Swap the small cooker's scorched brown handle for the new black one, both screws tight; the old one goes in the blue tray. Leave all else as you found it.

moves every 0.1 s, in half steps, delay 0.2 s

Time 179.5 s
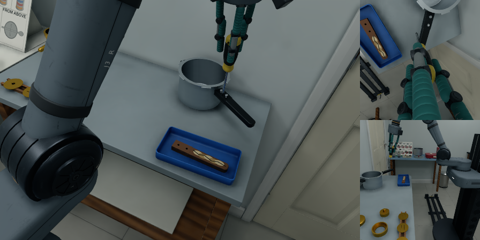C544 R541576389513598518502482598033e492511333

R504506522
R506510537498498499500
R506514546499496497500
R507514553501496498500
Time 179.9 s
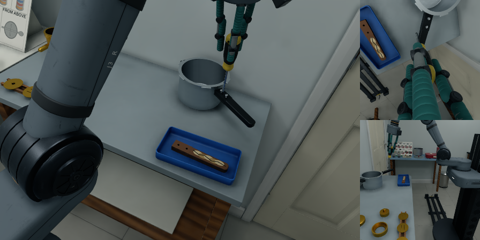C544 R541577391512598517501482598033e493513335

R508512551501496498500
R509510540501496498500
R505508530
R503508517
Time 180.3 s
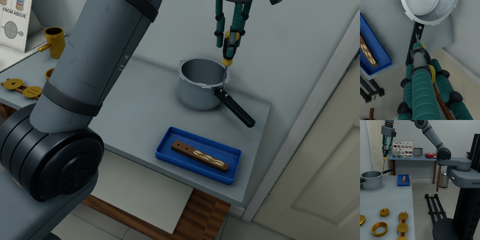C544 R543580402513598517498483599033e497520344

R501512507
R499516502
R500516500502508501500
R501510498507546508500
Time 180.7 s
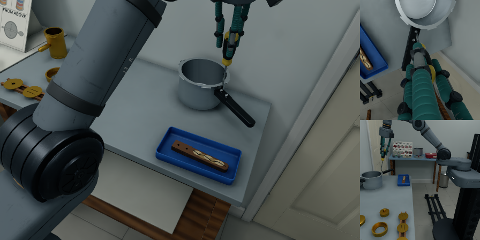C544 R544582405513598517497483598033e499523347

R499506497510586516500
R500506500512606520500
R500506500512610520500
R500506500514612521500e489510512
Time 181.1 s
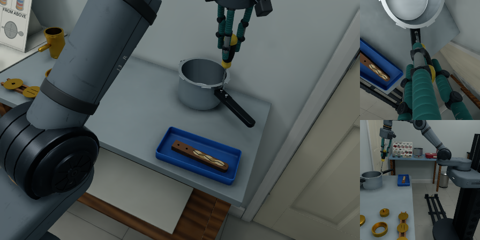C544 R543584405513597518540478589033e497522347

R502506501513612522500
R502506501514612521500
R502506501512612520500
R504506502512610520500
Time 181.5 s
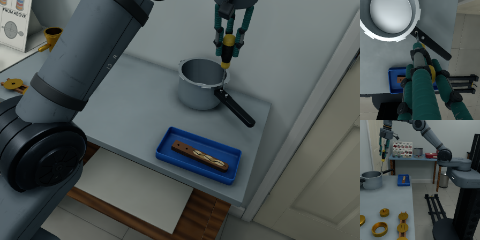C544 R543584405513597518595482527033e495524348

R504504500512612520500
R504506500514612521500e495522513
R505506498513604518500
R503506499506566510500
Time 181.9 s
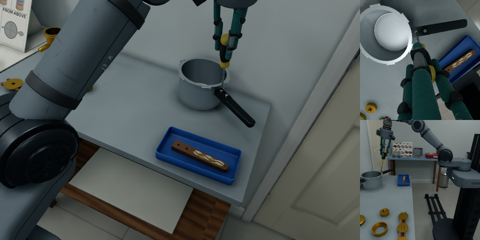C544 R543584405513598518585499447033e495526350

hold
hold
hold
R503486495496488495500
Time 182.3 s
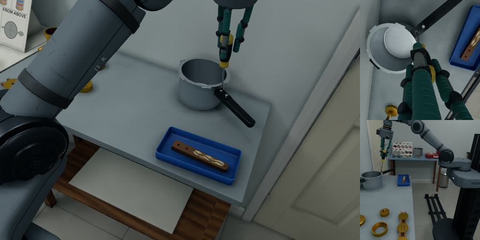C544 R543584405513597519558508419033e494529352

R503468490493470492500
R499468484490438488500
R498480477488410485500
R496490473487398482500
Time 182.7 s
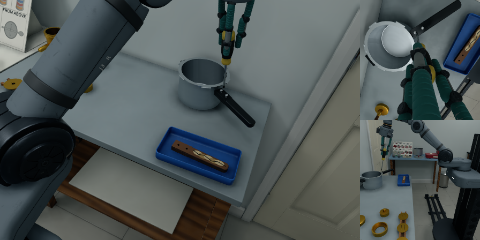C544 R544580404514597517570502429033e494527351

R496494473487396482500
R496494473487396482500
R496494473485396481500
R496494473485396481500
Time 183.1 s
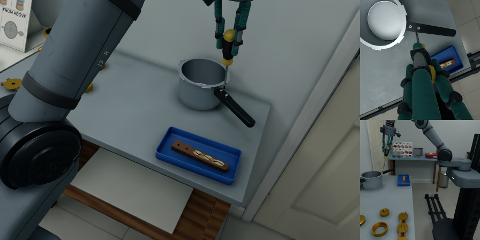C544 R543578398514597518599487497033e493520345

R496494473485396481500
R497494471484396483500
R498496474486398484500e498486479
R498496479488412485500e496488482
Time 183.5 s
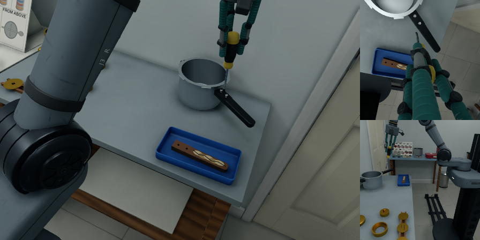C544 R542576393514597518569478568033e491515338

R497496483490432488500e496492482
R498498490495464493500
R500500496498488499500
hold
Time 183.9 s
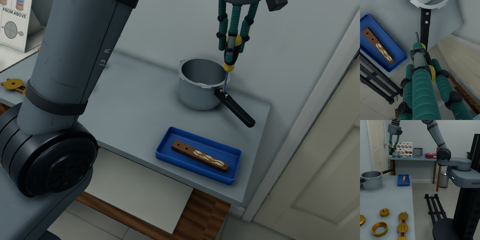C544 R541576388513598517518480596033e491512334

hold
R501502512501498498500
R502506523499494497500
R503510538497490496500
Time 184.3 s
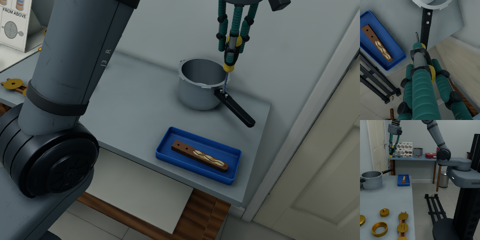C544 R541576388512598517516481597033e491512334

R506514546497486496500
R506516550499486497500
R507514548500486496500
R506510541500488496500
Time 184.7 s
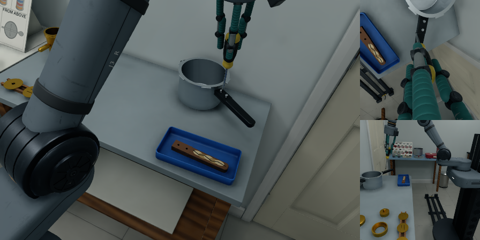C544 R542578397513598516507483598033e494516340

R504508531501492498500
R503510517501496498500
R504512506
R501514503
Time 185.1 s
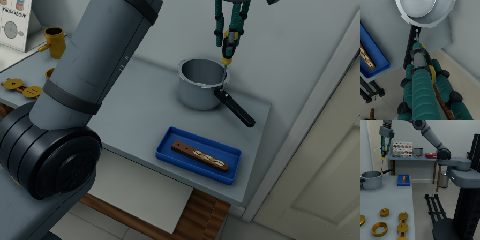C544 R543581405514598517499483599033e498522347

R500514500501508503500
R501510498506546510500
R499506497511586517500
R498506499512608520500
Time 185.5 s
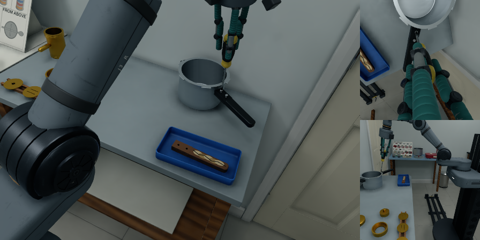C544 R544583405514598517505482598033e497523347

R497506501512612520500
R500504500514610521500
R500504500514610521500e494516512
R502504501514612521500
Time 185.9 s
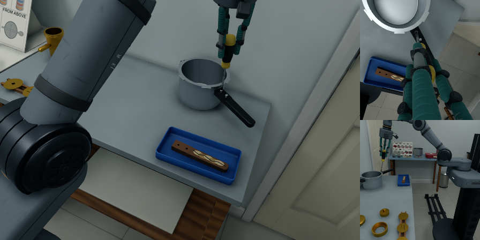C544 R543584405514598517575478563033e496523348

R502504501514612521500
R504504502514610521500
R504504500514612521500
R503504499512612520500
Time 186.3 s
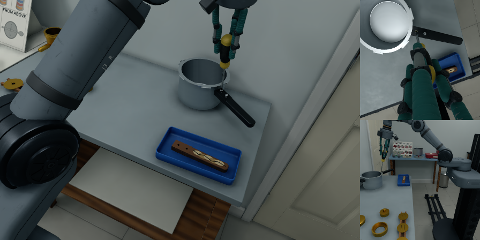C544 R543584405513598518598490485033e495526350

R503504499511604517500
R503504499506566510500
R503506499501524503500
hold
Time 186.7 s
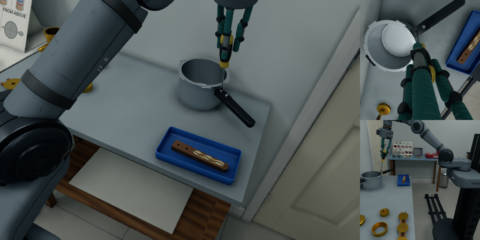C544 R543584405512597519560508420033e494528351

hold
R504504497504542506500e498514508
R504504497508584515500
R504504497511600517500
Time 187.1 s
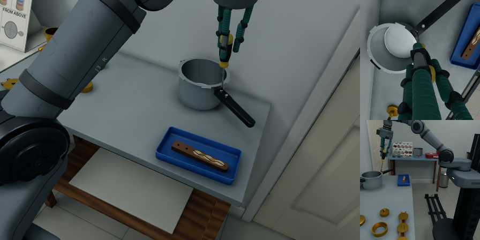C544 R543584405512597519554509416033e494529351

R504504497509600518500
R501504498509598518500
R501506498511600519500
R499506497511600519500e500526509
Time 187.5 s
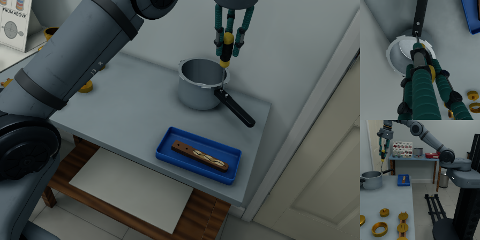C544 R543583405513597519483521404033e494532353

R498506499511600519500
R500506500511600519500
R500504500512600520500
R500504500512600520500
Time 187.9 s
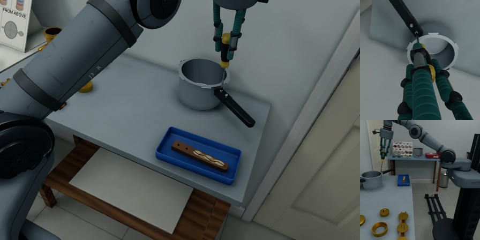C544 R543584405514597519420522444033e494537355

R500504500512598520500
R500504500512600520500e500504500
R500504500513600518500
R500504500511600519500e501498503
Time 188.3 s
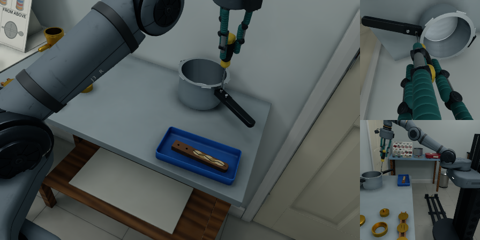C544 R543584405514597518402511515033e495540356

R502504501511592517500
R502504501506558510500
R502504501502522505500
R502504501499504502500
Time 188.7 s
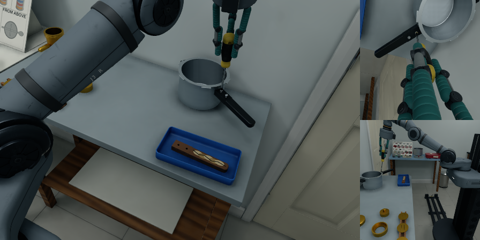C544 R543584405514597518433496575033e495540356

hold
hold
R499496502
R500488504497492496500
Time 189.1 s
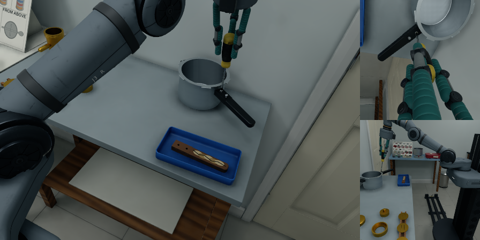C544 R543584405514597518437494578033e496541357

R500488504492452489500
R500494500489410483500
R500498500488392480500
R500498500486390479500
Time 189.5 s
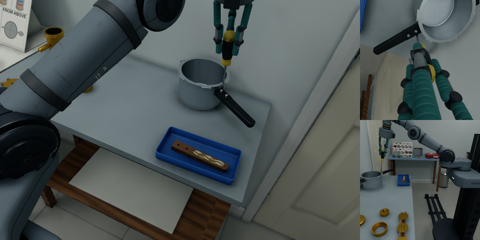C544 R543582406515597517420501560033e495539357

R499498502486388479500
R499498502486388479500
R501498498486388479500
R498498499486388479500
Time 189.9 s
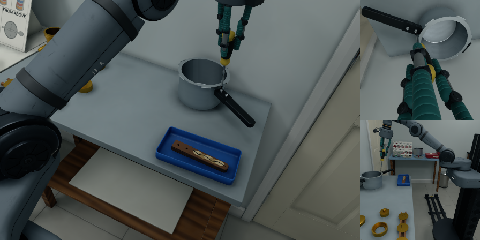C544 R543583406514597518403518481033e494533354

R500498500486388479500
R500500500486388479500
R500500500486388479500
R500498500486388479500
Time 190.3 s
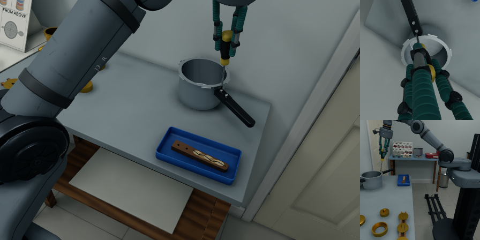C544 R543582406514597519453523415033e494529352

R500498500485388481500
R500500500485390481500
R501500498485390481500
R498500499486388479500
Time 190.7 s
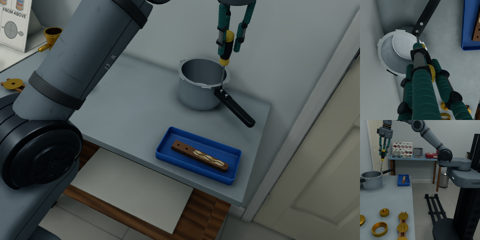C544 R543582406512597518535513407033e495526350

R498498499486388479500
R500500500485388481500
R501500498485388481500
R503500499486388479500
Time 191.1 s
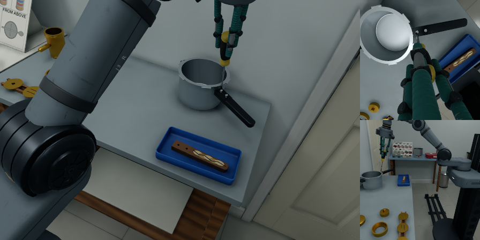C544 R543582406512598518593495464033e497524348

R498498499486388479500
R498500499484388478500
R500502500484388478500
R500500500485388481500
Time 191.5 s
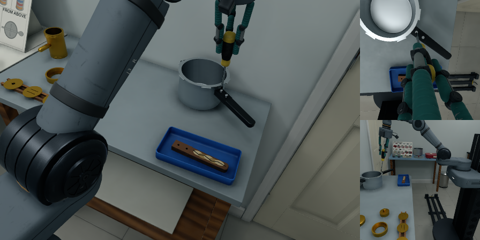C544 R543582406513598517587481546033e500524347

R500498500485388481500
R500500500487396482500
R500506500491434486500
R498510499497484496500
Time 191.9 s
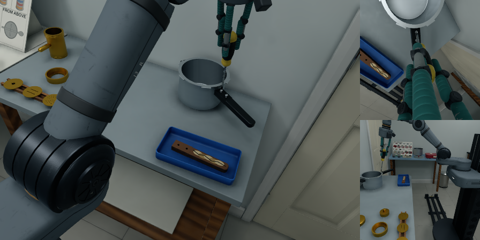C544 R543582406513598516521481596033e501524346

R498508499505542507500
R499506497512588515500
R499506497514608521500
R501504498513612522500e491506513
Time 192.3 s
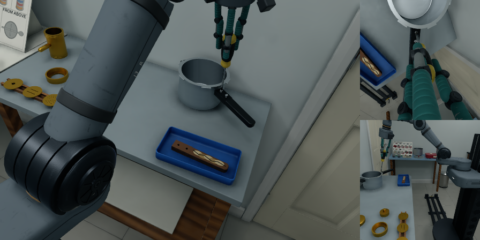C544 R543584406514598517524480595033e501523345

R500504500513612522500
R497504501513612522500
R497504501514614521500
R500504500513614522500
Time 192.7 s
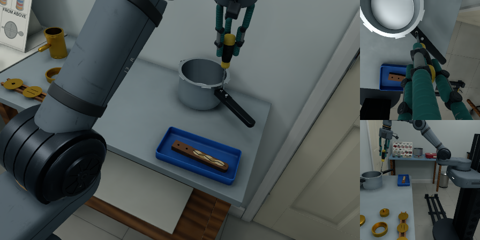C544 R543584405513598517588481543033e499523346

R500504500513612522500
R500504500516612522500
R500504500514612521500
R499502502514612521500
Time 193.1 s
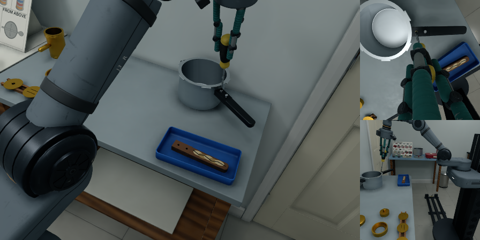C544 R543584405512598518592496460033e498523348

R501502503514612521500
R500502500514612521500
R500502500514612521500
R500502500514612521500
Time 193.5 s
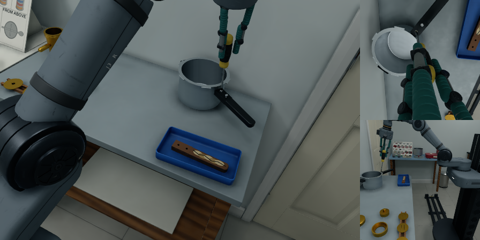C544 R543584405512597519532514406033e495524349

R500502500514612521500e492518512
R500502500514612521500
R500504500513612522500
R498502499513612522500
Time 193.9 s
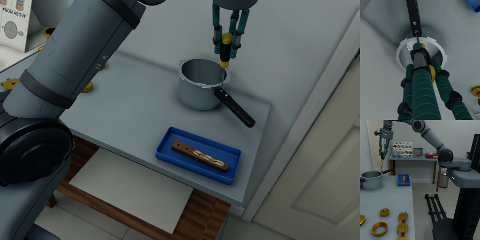C544 R543584406514597520450524417033e493526350

R498502499513612522500
R498504499513612522500
R498504499513612522500
R498502499513612522500
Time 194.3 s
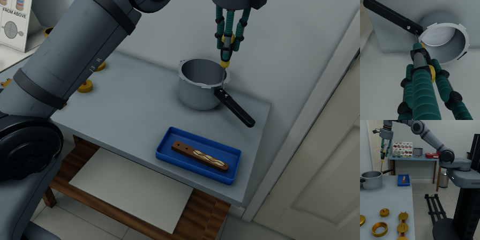C544 R543584405515597519403518486033e492530352

R497502501513612522500
R499502502514604521500e509528514
R500502500509566514500
hold
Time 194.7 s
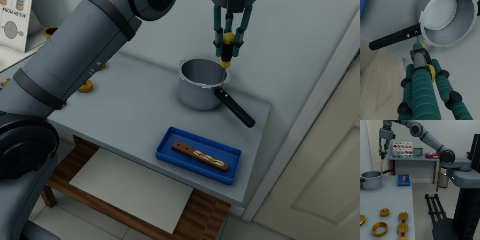C544 R543584405515597517423501564033e493533354

hold
R500502500500500500500
hold
hold
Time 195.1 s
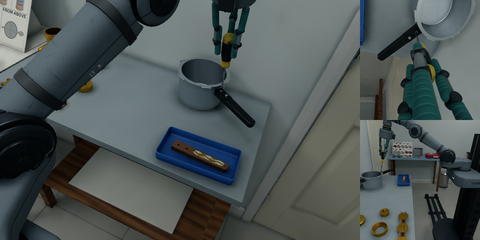C544 R543584405515597517437496577033e494536355

R502496501
R502488501498492499500
R502488501495454493500
R500494500490412484500
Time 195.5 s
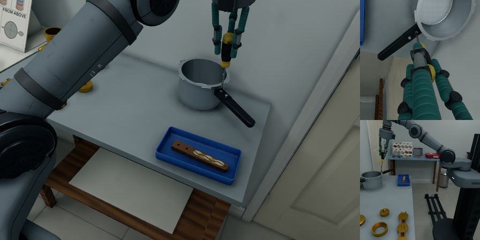C544 R543584406515597517436496577033e494536355

R500498500488390480500
R499498502486388479500
R502498501486388479500
R502498501486388479500
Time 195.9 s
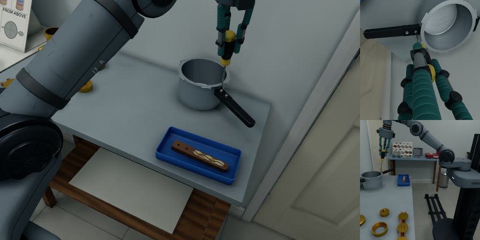C544 R543583406514597518403510523033e494532354

R501498498486388479500
R498498499486388479500
R500498500486390479500
R500500500486388479500
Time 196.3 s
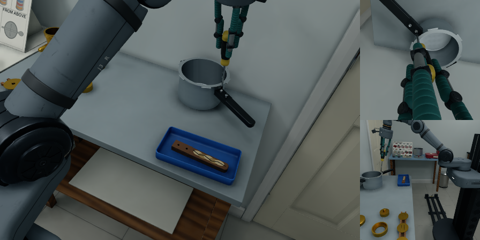C544 R543582406514597519421522442032e494528351

R500500500486388479500
R500500500485388481500
R500498500485388481500
R500500500485388481500
